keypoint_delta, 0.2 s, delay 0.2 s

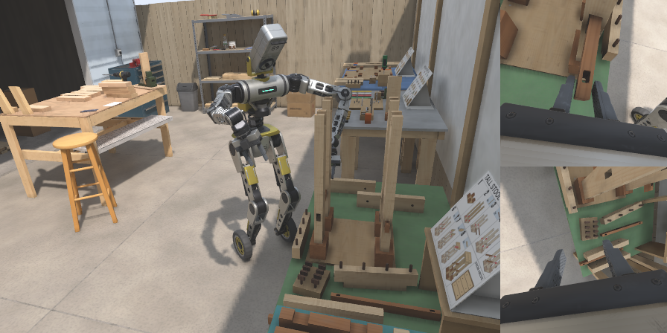R -6 564 1359, 41 91 -2, 88 -40 -26, 59. L 380 875 1803, -21 75 -63, -95 0 31, 29. Base. Camera 1107, -3 40 92, 100 7 0

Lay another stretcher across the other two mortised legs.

R500500500500500500500500500 L499500492526500492472500510 B500500500
